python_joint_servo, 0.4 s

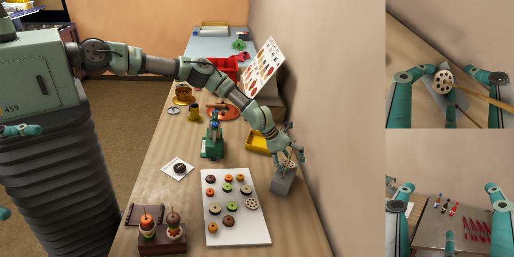R joints 47 20 -23 136 70 -83 140, 500 -6 506, 63 77 -7, 76 -63 -14, 142, tips 0 -82 147, 71 41 147, -71 41 147. L joints 33 74 -60 53 74 -32 -141, 428 811 92, 42 47 -78, 67 42 61, 66, tips 0 41 147, 36 -20 147, -37 -17 146. Torso joints 478. Base. Camera 886 129 764, -73 38 -57, 47 88 -2
right.servo_j([0.814, 0.348, -0.400, 2.368, 1.227, -1.451, 2.447])
right.gripper.move(0.142)
right.move_thumb(0.000, -0.082, 0.147)
right.move_index(0.071, 0.041, 0.147)
right.move_middle(-0.071, 0.041, 0.147)
left.servo_j([0.575, 1.299, -1.046, 0.923, 1.289, -0.559, -2.464])
left.gripper.move(0.066)
left.move_thumb(0.000, 0.041, 0.147)
left.move_index(0.036, -0.020, 0.147)
left.move_middle(-0.037, -0.017, 0.146)
torso.move(0.478)
base.move(0.000, 0.000, 0.000)

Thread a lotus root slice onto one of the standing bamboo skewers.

right.servo_j([0.814, 0.346, -0.401, 2.368, 1.226, -1.452, 2.448])
left.servo_j([0.579, 1.297, -1.045, 0.919, 1.293, -0.563, -2.470])
left.gripper.move(0.070)
left.move_thumb(0.000, 0.042, 0.147)
left.move_index(0.036, -0.021, 0.147)
left.move_middle(-0.037, -0.027, 0.147)
